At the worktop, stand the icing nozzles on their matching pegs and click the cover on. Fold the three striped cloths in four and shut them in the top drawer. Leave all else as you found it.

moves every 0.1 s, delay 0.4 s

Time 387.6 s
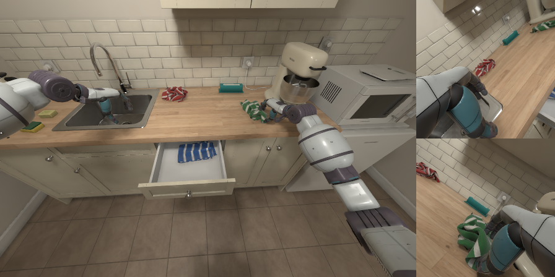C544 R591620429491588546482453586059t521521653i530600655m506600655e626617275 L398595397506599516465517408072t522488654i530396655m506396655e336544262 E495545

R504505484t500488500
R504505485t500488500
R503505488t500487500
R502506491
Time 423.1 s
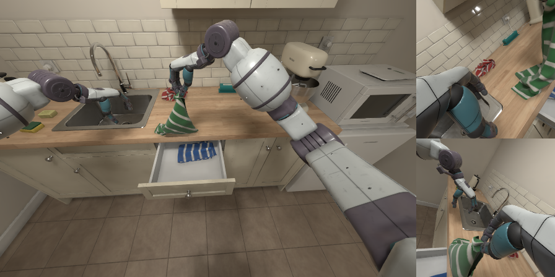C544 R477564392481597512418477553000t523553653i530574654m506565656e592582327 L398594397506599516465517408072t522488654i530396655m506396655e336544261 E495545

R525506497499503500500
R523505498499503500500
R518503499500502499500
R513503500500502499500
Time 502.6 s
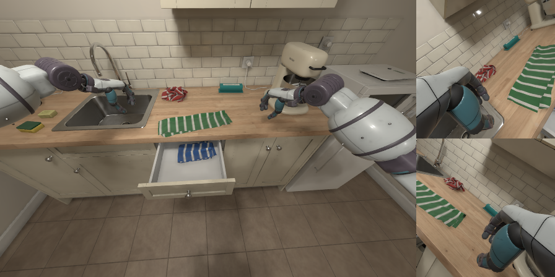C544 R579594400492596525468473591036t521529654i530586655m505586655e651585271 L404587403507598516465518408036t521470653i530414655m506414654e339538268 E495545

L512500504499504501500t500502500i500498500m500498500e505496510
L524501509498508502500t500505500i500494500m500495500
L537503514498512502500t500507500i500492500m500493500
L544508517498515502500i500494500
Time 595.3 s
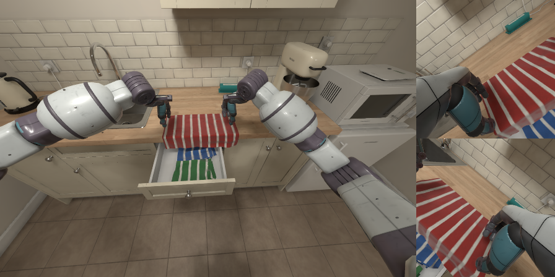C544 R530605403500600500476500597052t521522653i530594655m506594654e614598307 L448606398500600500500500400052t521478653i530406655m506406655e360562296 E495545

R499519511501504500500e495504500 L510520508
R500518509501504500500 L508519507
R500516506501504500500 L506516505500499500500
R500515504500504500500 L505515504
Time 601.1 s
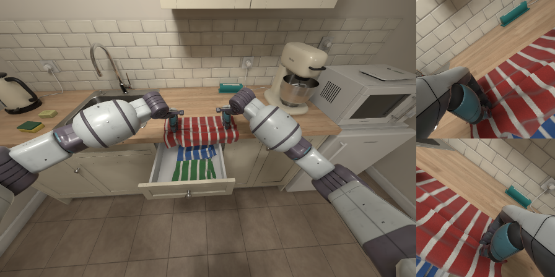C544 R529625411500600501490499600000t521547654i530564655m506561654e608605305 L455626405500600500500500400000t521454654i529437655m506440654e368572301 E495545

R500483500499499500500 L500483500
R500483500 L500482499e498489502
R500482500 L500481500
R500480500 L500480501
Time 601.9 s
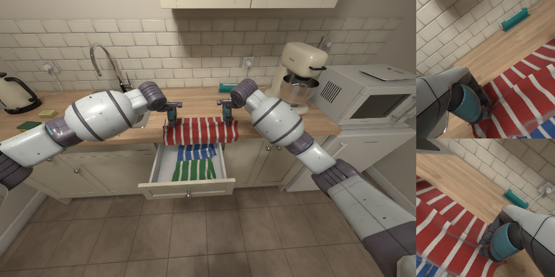C544 R529615411500600500489500599000t521547654i530564655m506560654e608601308 L455615405500600500500500400000t521454654i529437655m506441654e368567301 E495545

R500478498 L500478498499500500500
R500477497 L500477498
R501479494 L500478495
R501479493 L500479492e496489499
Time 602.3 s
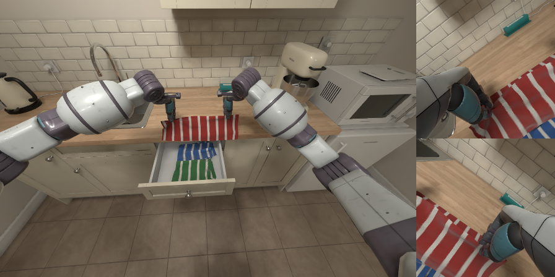C544 R529605411500600500489500599000t521547654i530564655m506560654e608597311 L455605405500600500500500400000t521454654i529437655m506441654e367563302 E495545

R501480492 L501480491e496488499
R501482491 L501483491
R501487492 L501488493
R500491495 L501491495
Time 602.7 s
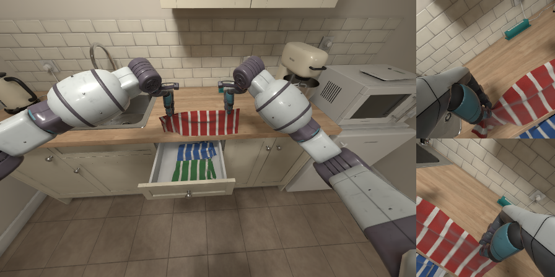C544 R530594408500600500489500599000t521547654i530564655m506560654e608593314 L455595402500600500500500400000t521454654i529437655m506441654e366558302 E495545

R500495498 L501495497
hold
hold
hold
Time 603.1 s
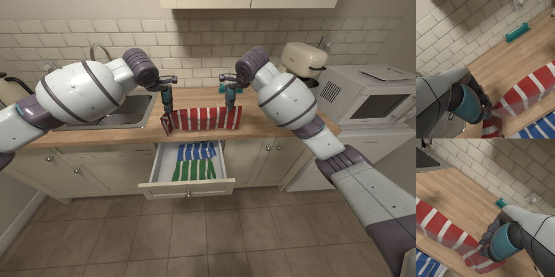C544 R530588405500600500489500599000t521547654i530564655m506560654e609591315 L455589399500600500500500400000t521454654i529437655m506441654e365556302 E495545

hold
hold
hold
hold
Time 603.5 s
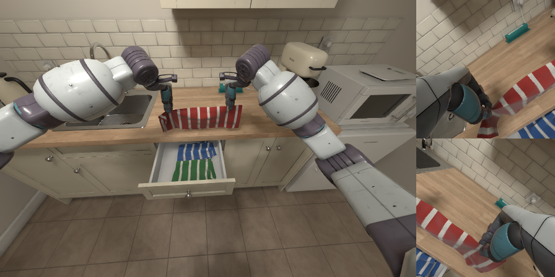C544 R530588405500600500489500599000t521547654i530564655m506560654e609590315 L455588399500600499500499400000t521454654i529437655m506441654e365555302 E495545

hold
hold
hold
hold
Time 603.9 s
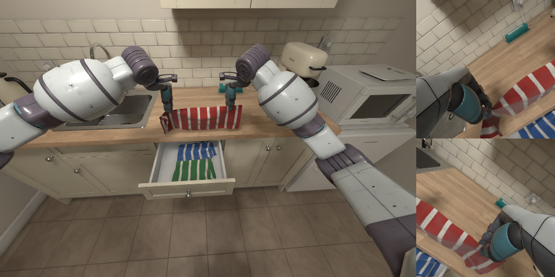C544 R530588405500600500489500599000t521547654i530564655m506560654e609590315 L455588399500600499499499400000t521454654i529437655m506441654e365555302 E495545

hold
hold
hold
hold
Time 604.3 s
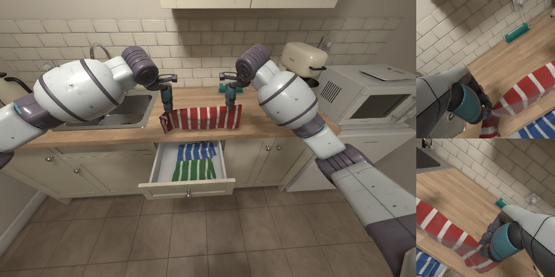C544 R530588405500600500489500599000t521547654i530564655m506560654e609590315 L455589399500600499499499400000t521454654i529437655m506441654e365555302 E495545

hold
hold
hold
hold
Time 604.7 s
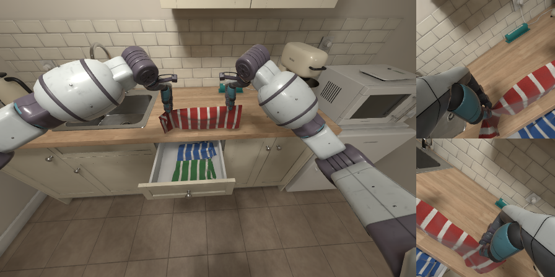C544 R530588405500600500489500599000t521547654i530564655m506560654e609590315 L455589399500600499499499400000t521454654i529437655m506441654e365556302 E495545

hold
hold
hold
hold
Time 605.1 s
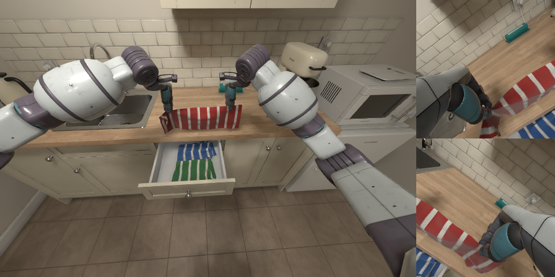C544 R530588405500600500489500599000t521547654i530564655m506560654e609590315 L455589399500600499499499400000t521454654i529437655m506441654e365556302 E495545

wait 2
R500500494 L500500495500501501500
R501500488 L501500490501503502500
R502501482500499500500 L502501484501505503500
R502501478 L503501481500507504500
R502502477500498500500 L502502480500507504500
R502502479 L502503481500507504500
R501503481 L503504482500507504500e493496494
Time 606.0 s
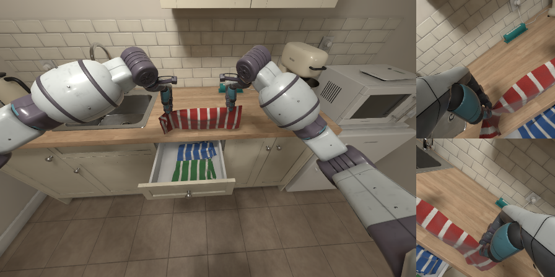C544 R530588402500600500489500599000t521547654i530564655m506560654e610591314 L455589396498600500497500400000t521454654i529437655m506441654e364555301 E495545

R501504483499499500500e510502492 L502504483500507504500
R502506483 L502506484500506504500
R502508483 L503508483500506504500
R501512485 L503512484500505504500
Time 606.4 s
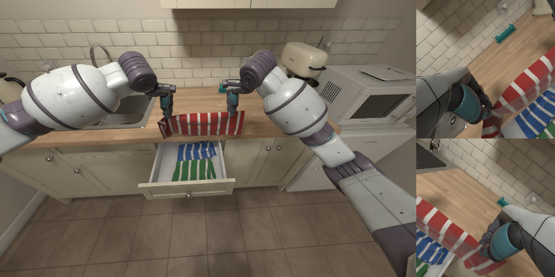C544 R531589392500600500487500599000t521547654i530564655m506560654e615594309 L456590387491600502485501401000t521454654i529437655m506441654e361555298 E495545

R502512488 L501512488500505503500
R501513492 L501513492500505503500
R500514496 L500513496500503502500
R500513499 L501514498500502502500
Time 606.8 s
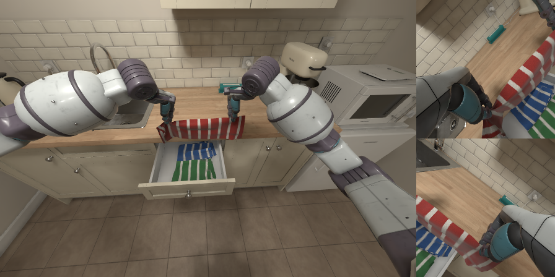C544 R531592386500600500486500599000t521547654i530564655m506560654e617595306 L457593381486599503477500403000t521454654i529437655m506441654e359555296 E495545

R500514499 L501515499500502502500
R500514499 L501514499501502501500
R500513500 L500512500501501501500
R500510500 L500511499500501501500
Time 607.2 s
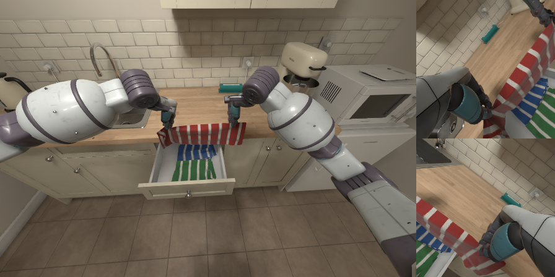C544 R531597383500600500486500599000t521547654i530564655m506560654e620598302 L457598378483598505472500404000t521454654i529437655m506441654e358557294 E495545

R500508500 L500508500500501501500
L500504500
L500501500
hold
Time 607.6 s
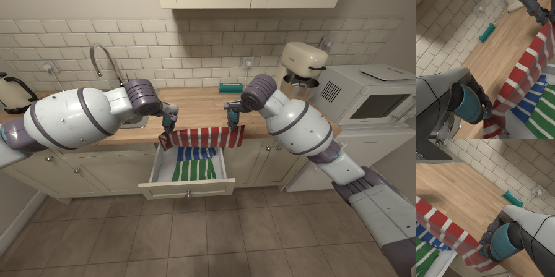C544 R531603383500600500486500599000t521547654i530564655m506560654e620600300 L457604378481598506470500405000t521454654i529437655m506441654e358559294 E495545

hold
hold
hold
hold
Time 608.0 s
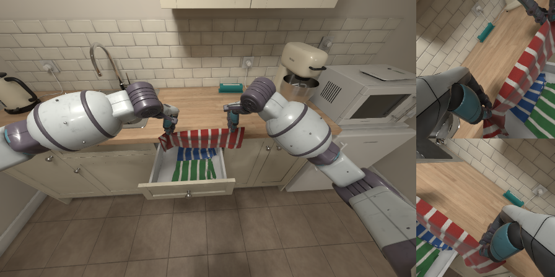C544 R531604382500600500486500599000t521547654i530564655m506560654e620601299 L457605378481598506469500405000t521454654i529437655m506441654e358560293 E495545

hold
hold
hold
hold
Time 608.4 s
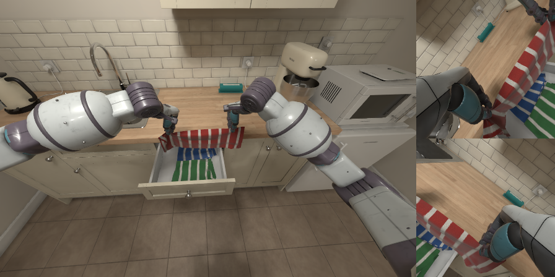C544 R531604382500600500486500599000t521547654i530564655m506560654e620601299 L457605378481598506469500405000t521454654i529437655m506441654e358560293 E495545

hold
hold
R500502504 L499502504
R499504509499500500500 L499504509498499500500
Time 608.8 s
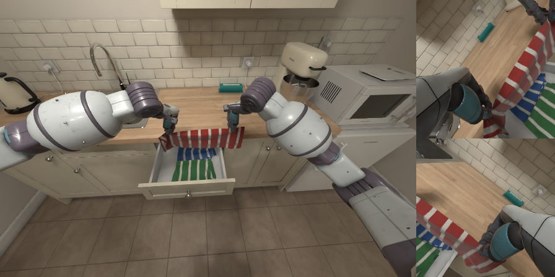C544 R531604382500600500486500599000t521547654i530564655m506560654e620601299 L457605378481598506469500405000t521454654i529437655m506441654e358560293 E495545

R498505514497500500500 L499506515497499500500e506498508
R498506519496500499500 L498506519496499500500
R498507520496500499500 L498507520496499500500
R498508520497500499500 L498507520496499500500
R498507520497500500500 L498507520497499500500
